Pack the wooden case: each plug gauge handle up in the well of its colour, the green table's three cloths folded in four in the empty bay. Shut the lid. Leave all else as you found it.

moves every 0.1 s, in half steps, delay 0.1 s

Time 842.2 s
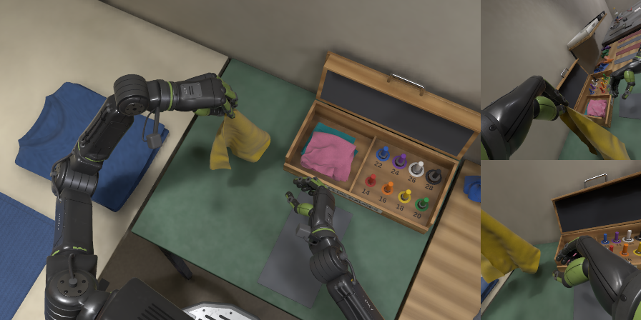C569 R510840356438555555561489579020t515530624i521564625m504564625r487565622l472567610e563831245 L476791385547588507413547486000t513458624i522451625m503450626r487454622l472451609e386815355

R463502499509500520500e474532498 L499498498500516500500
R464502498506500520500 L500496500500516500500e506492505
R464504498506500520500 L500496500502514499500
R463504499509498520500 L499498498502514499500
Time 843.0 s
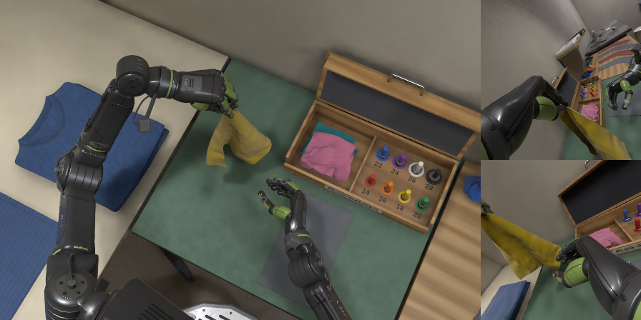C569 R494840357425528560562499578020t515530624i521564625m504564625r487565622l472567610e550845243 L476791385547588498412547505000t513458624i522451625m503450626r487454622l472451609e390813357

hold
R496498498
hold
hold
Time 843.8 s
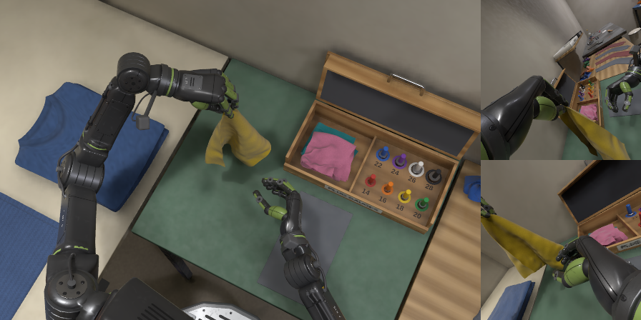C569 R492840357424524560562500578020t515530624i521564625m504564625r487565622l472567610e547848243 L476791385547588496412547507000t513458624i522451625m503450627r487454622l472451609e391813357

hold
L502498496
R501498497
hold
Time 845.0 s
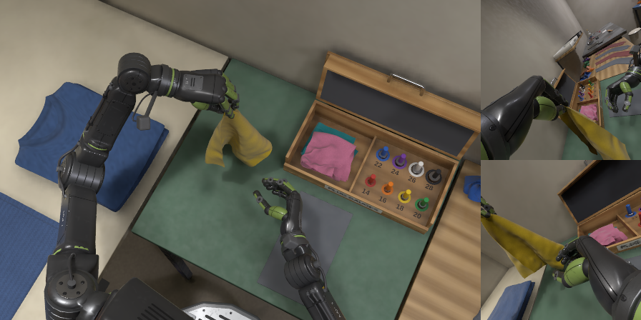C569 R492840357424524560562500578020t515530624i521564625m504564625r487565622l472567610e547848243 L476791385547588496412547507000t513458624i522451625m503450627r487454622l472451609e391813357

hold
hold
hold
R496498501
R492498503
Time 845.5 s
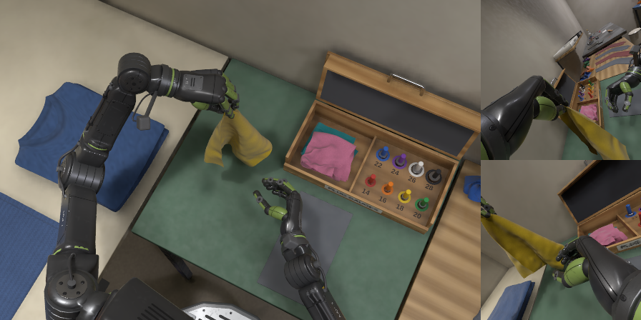C569 R492840357424524560562500578020t515530624i521564625m504564625r487565622l472567610e547848243 L476791385547588496412547507000t513458624i522451625m503450627r487454622l472451609e391813357

R486496505
R481496508
R476496511
R475494513
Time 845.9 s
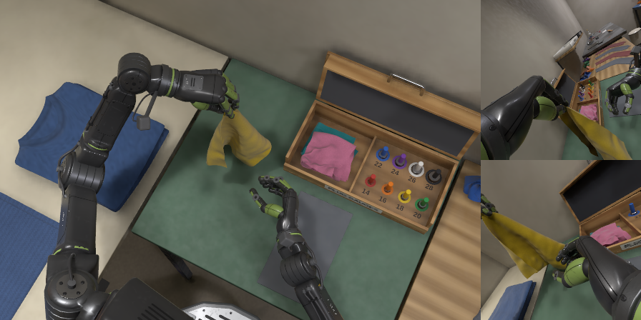C569 R490840359424524560562500578020t515530624i521564625m504564625r487565622l472567610e545849245 L476791385547588496412547507000t513458624i522451625m503450627r487454622l472451609e391813357

R472494512
R472494512
R474494511e485502525
R475494513e485502525
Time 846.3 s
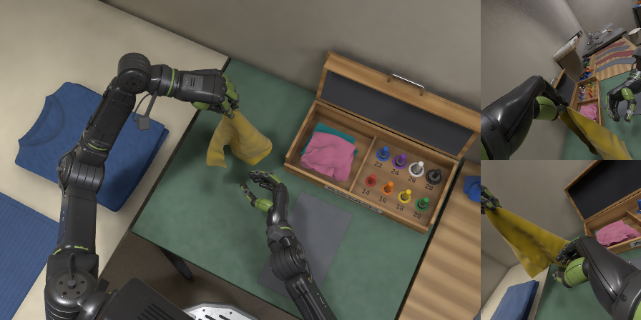C569 R484840362424524560562500578020t515530624i521564625m504564625r487565622l472567610e540851250 L476791385547588496412547507000t513458624i522451625m503450627r487454622l472451609e391813357

R475494513
R473496514
R473494514500498500500
R475494513
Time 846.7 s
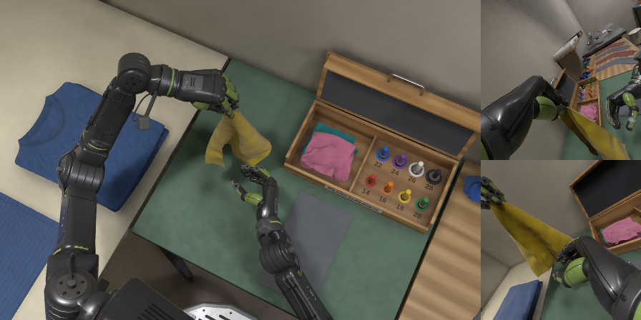C569 R478839366424524560562500578020t515530624i521564625m504564625r487565622l472567610e535852255 L476791385547588496412547507000t513458624i522451625m503450627r487454622l472451609e391813357

R475496513500498500500
R475496513
R476496514500498500500
R476496514
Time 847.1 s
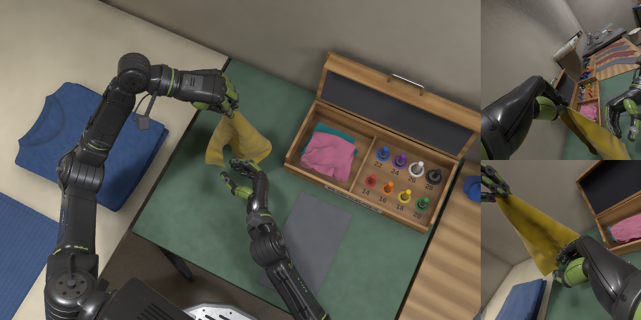C569 R472838369423524559561500579020t515530624i521564625m504564625r487565622l472567610e531853259 L476791385547588496412547507000t513458624i522451625m503450627r487454622l472451609e391813357

R477496513501498502500
R483496511500498500500
R488496508500498500500
R493498505
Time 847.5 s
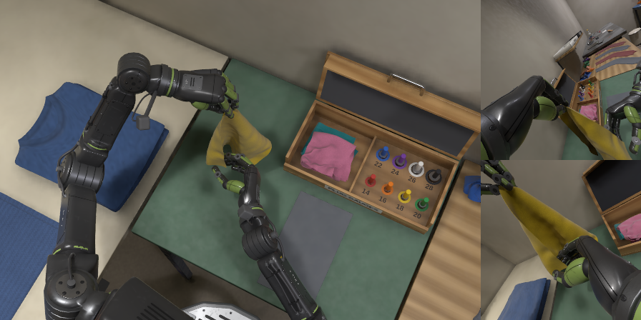C569 R467838373422524558560500580020t515530624i521564625m504564625r487565622l472567610e527853264 L476791385547588496412547507000t513458624i522451625m503450627r487454622l472451609e391813357

R496498501
hold
hold
hold
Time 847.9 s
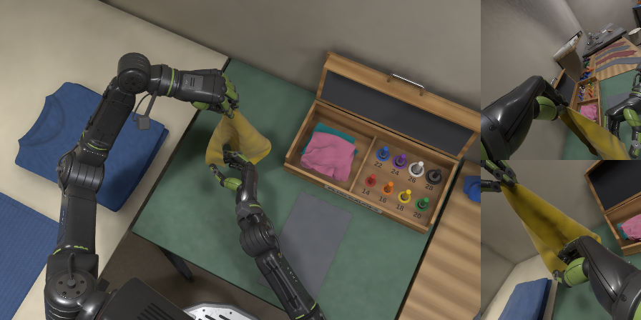C569 R466838374422524558559500580020t515530624i521564625m504564625r487565622l472567610e526853265 L476791385547588496412547507000t513458624i522451625m503450627r487454622l472451609e391813357

Rt500504500i500496500m500495500r500494500l500494500
hold
Rt500504500i500495500m500495500r500494500l500494500
Rt500504500i500495500m500495500r500494500l500494500
Ri500495500m500495500r500494500l500494500
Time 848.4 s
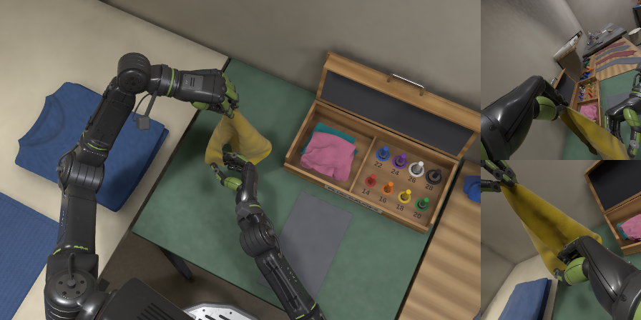C569 R466838374422524558559501580011t515534624i521560625m504559626r487559622l472561610e526853265 L476791385547588496412547507000t513458624i522451625m503450627r487454622l472451609e391813357

Rt500504500i500495500m500494500r500494500l500494500
Rt500504500i500495500m500494500r500495500l500495499
Rt500504500i500495500
Rt500504500i500495499m500494499r500495500l500496500
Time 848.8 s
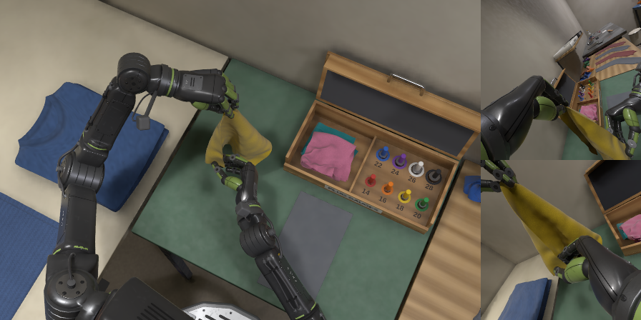C569 R466838374422524558559501580000t515538624i521554626m504552626r487552622l472554609e526853265 L476791385547588496412547507000t513458624i522451625m503450627r487454622l472451609e391813357

Rt500504500i500494499m500495499r500495499l500496500
Rt500506500
Rt500507500m500497500l501498500
Rt501509497i499495498m500498499
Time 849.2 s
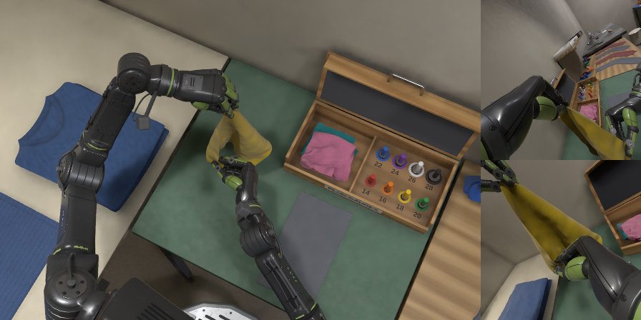C569 R466838374422524558559501580000t515539626i522551626m504549626r487547621l472549609e526853265 L476791385547588496412547507000t513458624i522451625m503450627r487454622l472451609e391813357

Rt503524490i498487494m500493496
Rt505536481i497479490m501489493
Rt505539478i497478489m501488493
Rt505537479m502489494
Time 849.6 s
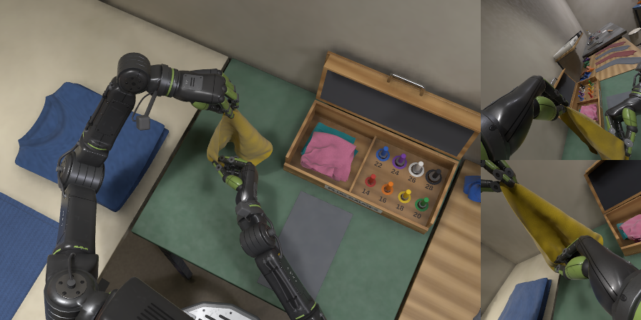C569 R466838374422524558559501580000t515542625i522551626m503547625r487547621l473549609e526853265 L476791385547588496412547507000t513458624i522451625m503450627r487454622l472451609e391813357

Rt505536480
hold
hold
hold
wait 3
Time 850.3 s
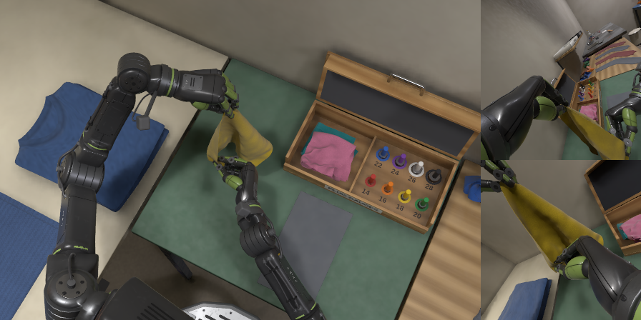C569 R466838374422524557559500580000t515543624i522551626m504548626r487547621l473549609e526853265 L476791385547588496412547507000t513458624i522451625m503450627r487454622l472451609e391813357

hold
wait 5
R505496497501500497500 L498498497498498501500
R510494493499500496500e522488507 L493498497498494501500
R514492493497498495500e530484509 L492498498497490499500
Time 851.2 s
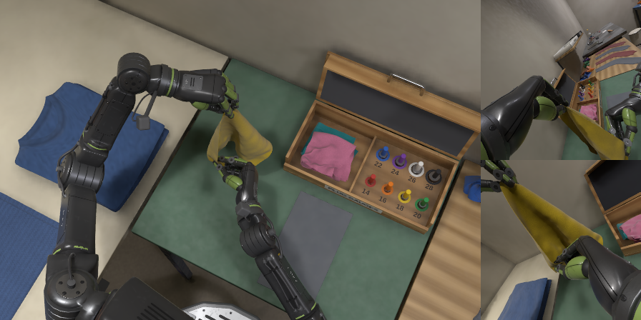C569 R466838373422525558559500580000t515543624i522551626m504548626r487547621l473549609e527853265 L476791385547588496412547506000t513458624i522451625m503450627r487454622l472451609e390813357

R519490492496498491500e530482509 L489498498496488501500
R524488493495500489500 L486500500496484501500
R528486491494500487500 L483500500496482501500
R528486491494498487500 L483498500494482502500
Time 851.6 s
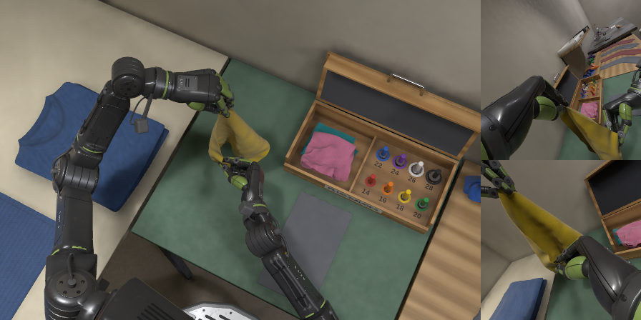C569 R469837372423530556559499581000t515544624i522551626m504548626r487547621l473549609e533849266 L474792385547588498412547499000t513458624i522451625m503450626r487454622l472451609e387814356

R528486491494498487500 L481498501495482503500
R528486491495498486500 L483500500494482502500
R529486492495498486500 L483502500494482502500
R526484492495498486500 L483502500494482502500
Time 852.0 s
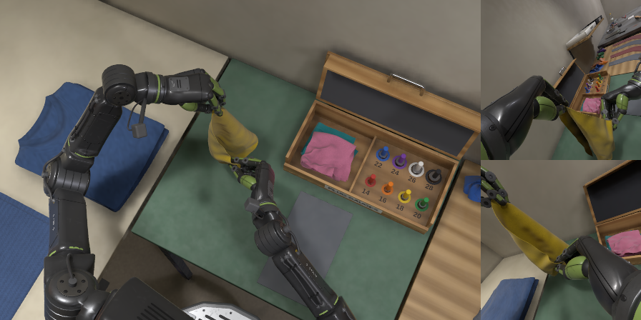C569 R476834371426541554558496582000t515544624i522551626m504548626r487547621l473549609e541844268 L469792386546589500413545482000t513458624i522451625m503450626r487454622l472451609e382814355

R526480492494498485500 L484502501494482502500
R526480492494496485500 L484504501496482501500
R524478493495496486500e533462513 L484504501496482501500
R523478494495498486500 L484506501493482500500
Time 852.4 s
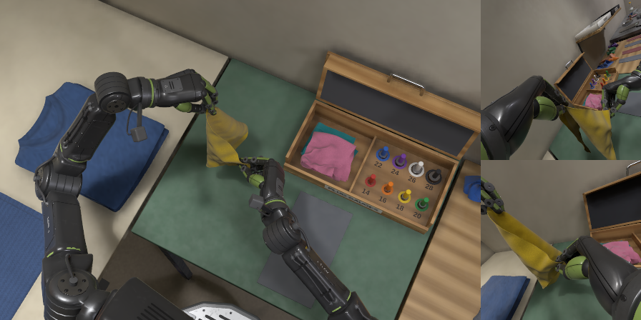C569 R482831369430551550555494583000t515544624i522551626m504548626r487547621l473549609e547837270 L465793387545589503416544469000t513458624i522451625m503450626r487454622l472451609e377815353

R523476494495498486500 L486506500493482500500
R521476495494496485500 L485508503494482502500
R521474495494496485500 L485508503496482501500
R518474495494496485500 L486508500494480499500
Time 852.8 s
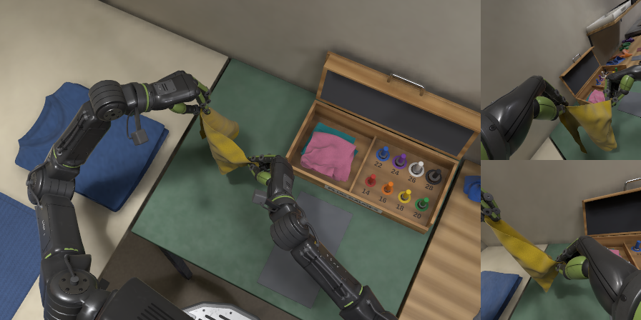C569 R486828369435559547553491584000t515545624i522551626m504548626r487547621l473549609e553830272 L462795388545589504420542457000t513458624i522451625m503450626r487454622l472451609e373816351

R518476495497496485500 L486510500494480499500
R517476496497496485500 L487510502494482499500
R517476496497496485500 L487512502494482499500
R515476497498496482500 L488512501494482499500
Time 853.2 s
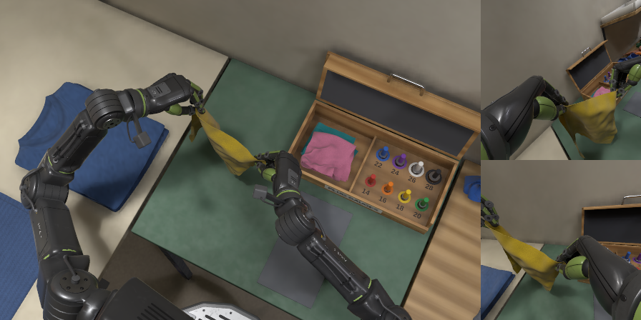C569 R491823368442569543549488586000t515545624i522552626m504548626r487547621l473549609e556823275 L458798390545589506429540442000t513458624i522451625m503450626r487454622l472451609e369817349

R513476498498496482500 L492514498493482500500
R513476501499496484500 L493514500493482500500
R513476501499496484500 L493516500494482499500
R512476499499496484500 L494518499494482499500
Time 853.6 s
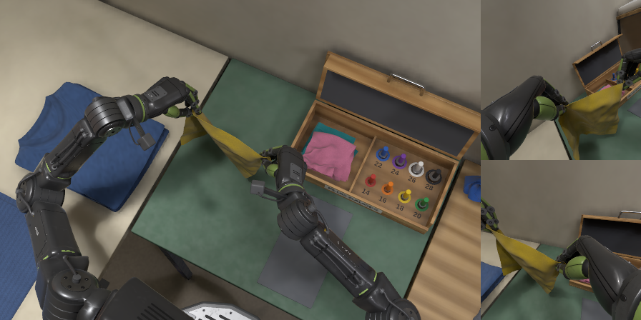C569 R494818368450577540544483588000t514545624i522552626m504548626r487547621l473549609e558816278 L456801391544589508438537431000t513458624i522451625m503450626r487454622l472451609e367818347

R507474500499496484500e504462517 L496518498494482499500
R508476502499496484500 L496520498494482499500
R508478502499496484500 L494518499494482499500
R507480500499498484500 L496516498494482499500
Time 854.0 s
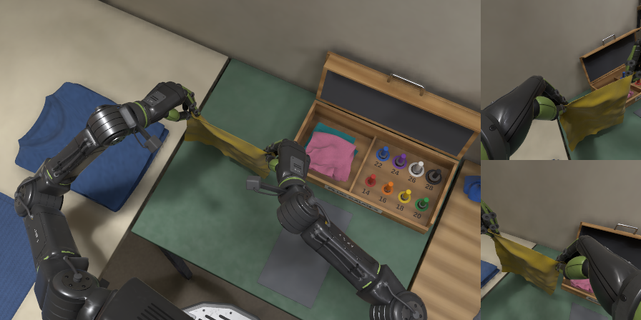C569 R496814369457582538540480589000t514546624i522552626m504549626r487547621l473549609e560809281 L455805391544589510447535423000t513457624i522451625m503451626r487454622l472451609e365820345

R506482498498498487500 L496514498496486498500
R504486499499498491500 L497510499497490499500
R504490499500498493500 L499506498500492500500
L501502497500496500500
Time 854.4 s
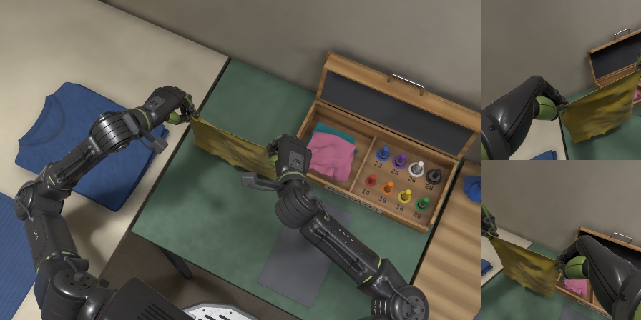C569 R498810369466587536535477591000t514546623i522552626m504549626r487547621l473549609e559805283 L454810392544589511457532416000t514457624i522451625m503451626r487454622l472451609e365822343

hold
hold
hold
hold
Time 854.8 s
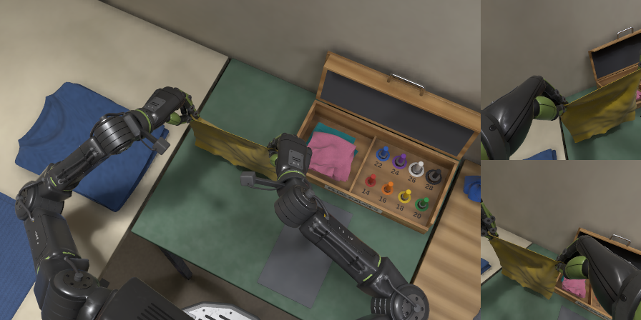C569 R498810370467588535534476591000t514546623i522552626m504549626r487547621l473549609e559804283 L454810392544589512459532415000t514457624i522451625m503451626r487454622l472451609e365823343

hold
hold
hold
hold
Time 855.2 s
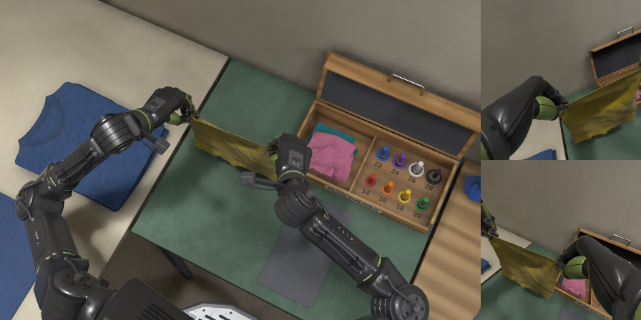C569 R498810370467588535534476591000t514546623i522552626m504549626r487547621l473549609e559804283 L454810392544589512459532415000t514457624i522451625m503451626r487454622l472451609e365823343

hold
R502502496 L501502497
R502506499 L502506499
R503514501 L502512499
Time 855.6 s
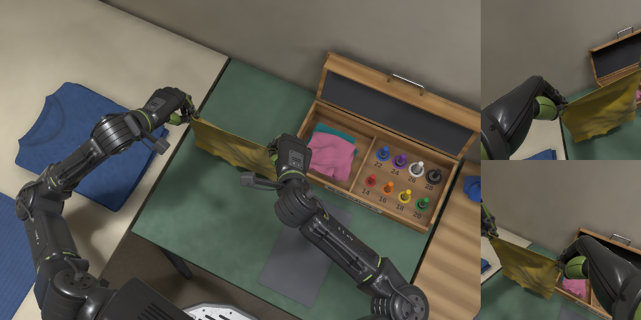C569 R498811370467588535534476591000t514546623i522552626m504549626r487547621l473549609e559804283 L454811392544589512459532415000t514457624i522451625m503451626r487454622l472451609e365823343

R503518501 L503518501
R504524502 L503524501
R504526502 L503528501
R504528499 L503528501
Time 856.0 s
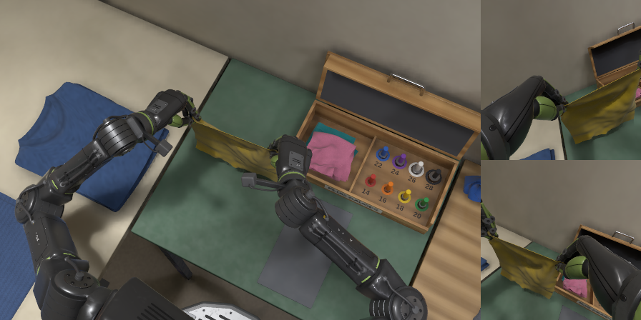C569 R498816371467588535534476591000t514546623i522552626m504549626r487547621l473549609e559807282 L455816392544589512459532415000t514457624i522451625m503451626r487454622l472451609e365825341

R502528496 L502528499500498500500
R501528494 L501528494
R499528491 L499528491
R497526488 L495524486
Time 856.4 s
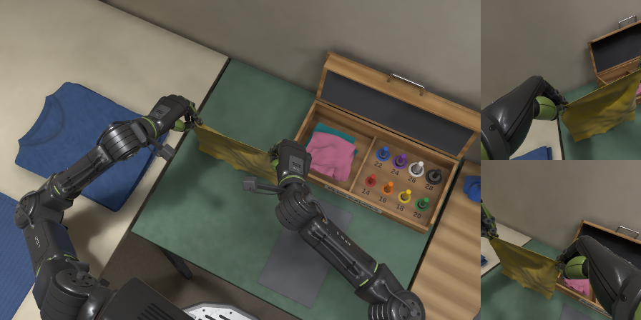C569 R499822371467588535534476591000t514546623i522552626m504549626r487547621l473549609e559811281 L455822392544589512459532414000t514457624i522451625m503451626r487454622l472451609e364828338

R493522483 L493522483
R491518477 L490518478
R490516475 L489514474
R489514474e503506491 L489514474501500502500
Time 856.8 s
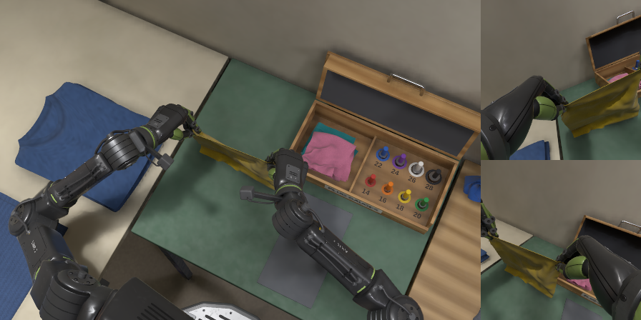C569 R497827368467588535534476591000t514546623i522552626m504549626r487547621l473549609e559814278 L453827389544589512459532414000t514457624i522451625m503451626r487454622l472451609e360830334

R489514474498500501500 L489512474
R489512474 L489512474
R488512472 L489512474
R490512471 L489512474
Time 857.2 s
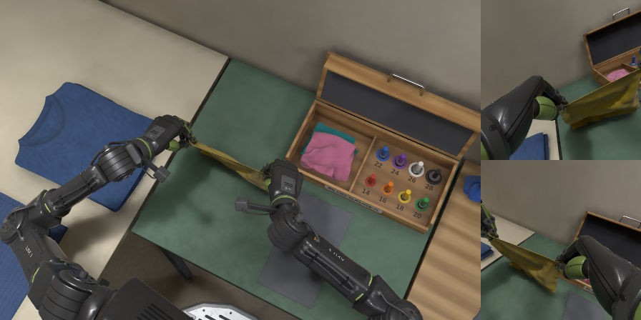C569 R494831362467588535535477591000t514546623i522552626m504549626r487547621l473549609e559816276 L450831383544589513459532414000t514457624i522451625m503451626r487454622l472451609e356830330

R490512471 L488510472
R489510474 L488510472
R489510474 L488510472
R488510472 L490510471
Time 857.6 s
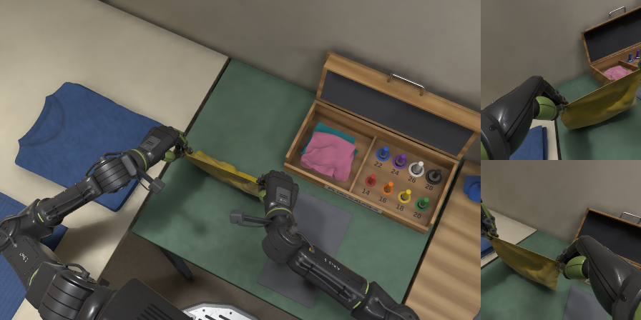C569 R491833356467588535535477591000t514546623i522552626m504549626r487547621l473549609e559819274 L448834378544589513459532414000t514457624i522451625m503451626r487454622l472451609e351830325

R488510472 L489510474
R488510472 L489510474
R488510472e502508492 L488510472
R489514474e502508492 L489512474
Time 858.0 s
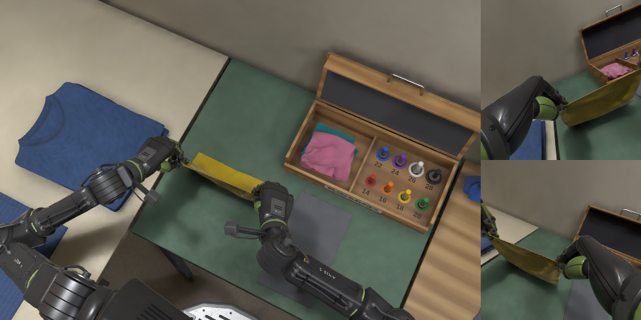C569 R488836351467588535535477591000t514546623i522552626m504549626r487547621l473549609e559822272 L445836372544589512460532414000t514457624i522451625m503451626r487454622l472451609e347830319

R490514475e499510491 L489514474
R490516475e498514489 L490516475
R490518475e498514489 L490518475
R491520477 L491520477
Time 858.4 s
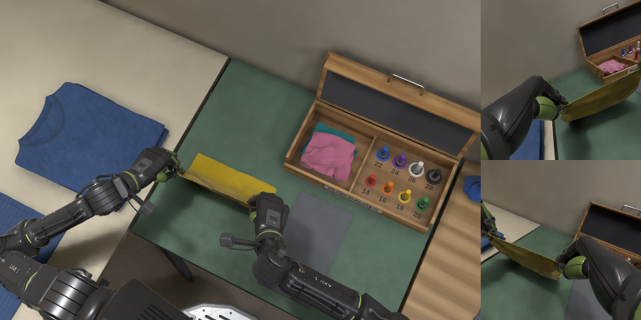C569 R486839346467588535535477591000t514546623i522552626m504549626r487547621l473549609e558824270 L443839368544589512460532414000t514457624i522451625m503451626r487454622l472451609e344830313

R490518478 L491520477
R490520478 L493518478
R493520478 L493520478
R493520478 L491520477501502502500
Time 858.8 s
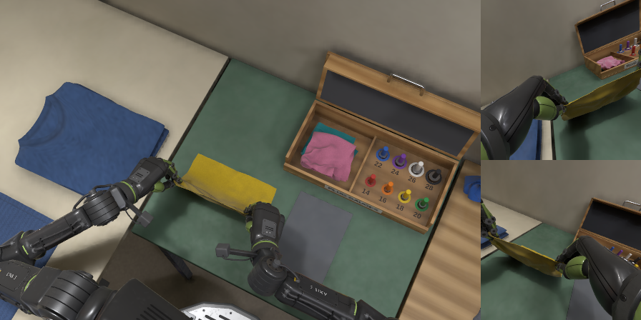C569 R484845341467588535535477591000t514546623i522552626m504549626r487547621l473549609e557828268 L440845363544589512460532414000t514457624i522451625m503451626r487454622l472451609e341831307

R493520478 L490520478
R493522478 L491520480500500500500
R493522478 L493522478
R491520480 L493522478
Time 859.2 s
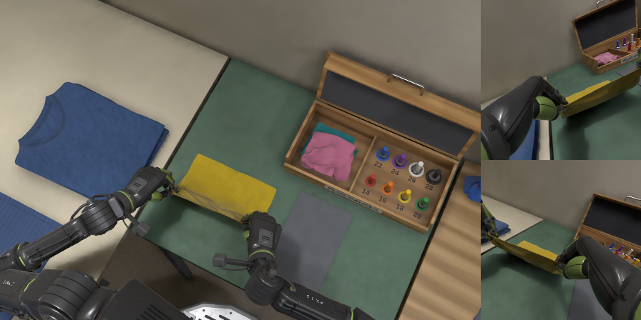C569 R482849338467588535535477591000t514546623i522552626m504549626r487547621l473549609e556831264 L438849359544589512459532415000t514457624i522451625m503451626r487454622l472451609e340831300

R491520480 L493520478
R491518480e498508489 L491518480
R493516483 L493516483
R495512486 L495512486
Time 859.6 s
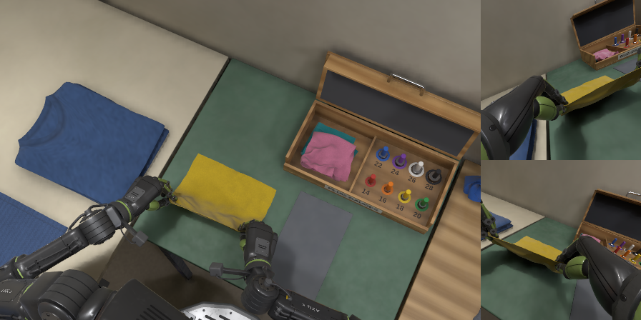C569 R480854333467588535535477591000t514546623i522552626m504549626r487547621l473549609e555834261 L436854355544589513459532415000t514457624i522451625m503451626r487454622l472451609e338832292

R499508491 L498508489
R499502496
hold
hold
hold
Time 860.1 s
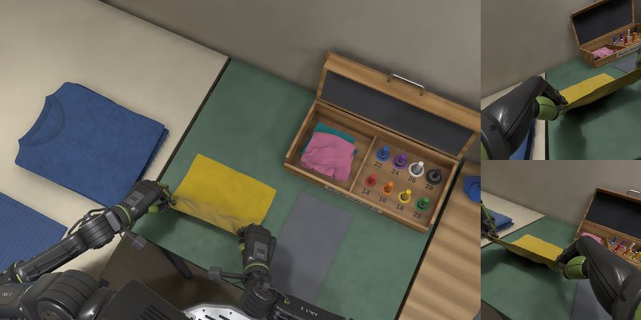C569 R479856332467588535535477591000t514546623i522552626m504549626r487547621l473549609e555836260 L436856353544589513459532414000t514457624i522451625m503451626r487454622l472451609e338832289

hold
hold
L502498499
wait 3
R504498502 L502498503
R506498505 L505498507
R508498512 L508496512
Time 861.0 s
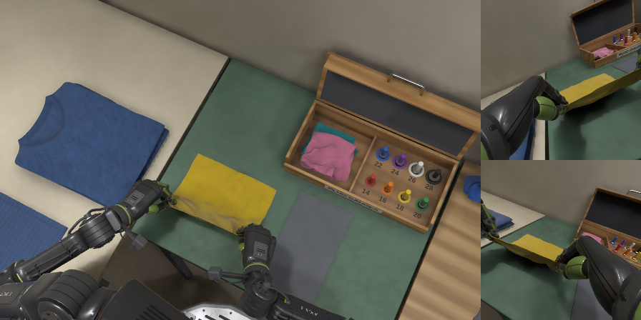C569 R479856332467588535535477591000t514546623i522552626m504549626r487547621l473549609e555835260 L436856354544589513459532414000t514457624i522451625m503451626r487454622l472451609e338832290

R511498517 L510494518
R513498523 L510494522
R514498524 L511496524
R514498524 L514498524
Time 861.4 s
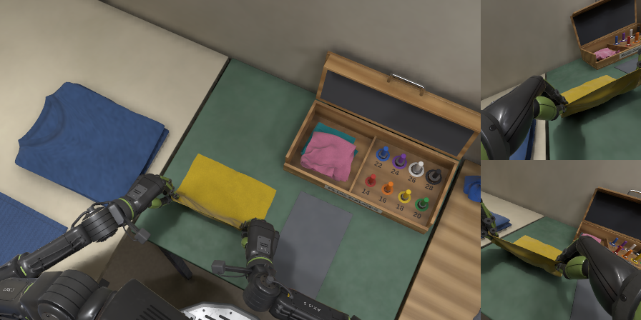C569 R481856336467588535535477591000t514546623i522552626m504549626r487547621l473549609e556834261 L438855358544589512459532415000t514457624i522451625m503451626r487454622l472451609e340833294

R513500523 L513498525
R514502524e506490505 L513500523
R513504523e506490505 L513504523
R515508521e505494504 L513506523
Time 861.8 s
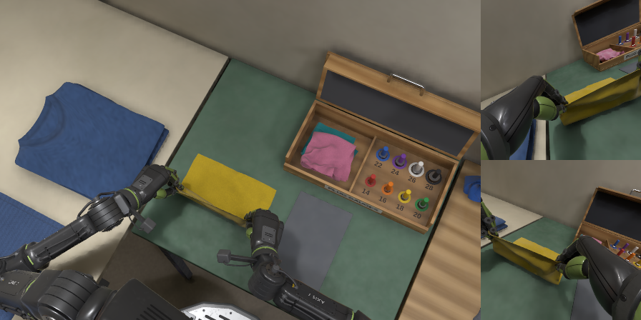C569 R484856342467588535535477591000t514546623i522552626m504549626r487547621l473549609e556832262 L441855364544589512459532415000t514457624i522451625m503451626r487454622l472451609e343835300

R513508523e503496505 L510508522
R512508521e501496504 L510508522
R512510521e499498503 L512508521
R512510521e499500503 L512510521
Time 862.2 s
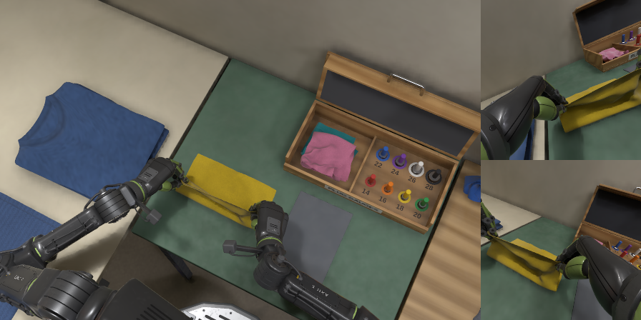C569 R487858347467588535535477591000t514546623i522552626m504549626r487547621l473549609e557831263 L443858369544589512459532415000t514457624i522451625m503451626r487454622l472451609e346837305

R512512518e501498504 L511512519
R512514518 L511514519
R512516518 L511514519
R510516518 L510516518
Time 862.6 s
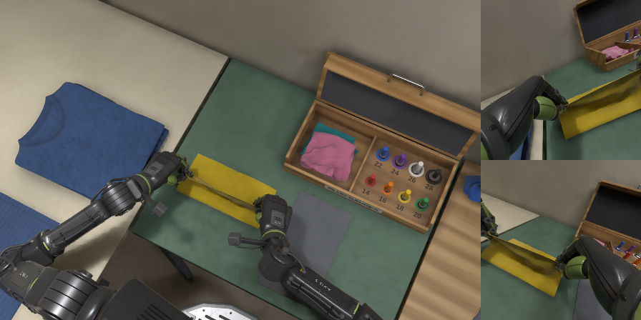C569 R489862352467588535535477591000t514546623i522552626m504549626r487547621l473549609e557831264 L446861374544589512459532415000t514457624i522451625m503451626r487454622l472451609e350839308

R511518517 L507518517
R511518517 L507518517
R510518515 L509518516
R510516515 L509516516
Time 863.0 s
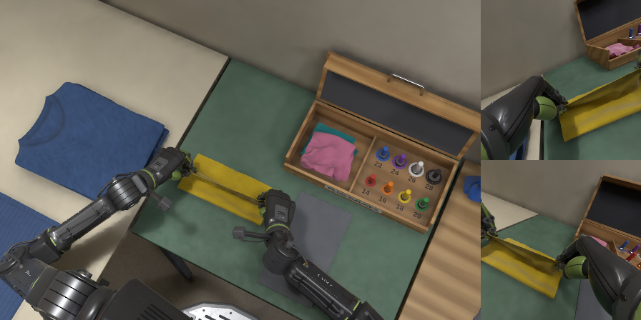C569 R491866357467588535535477591000t514546623i522552626m504549626r487547621l473549609e556832265 L448865378544589512459532415000t514457624i522451625m503451626r487454622l472451609e353841310

R511516517 L509516516
R511518517 L510516518
R510518518 L510518518
R510514515 L507516514
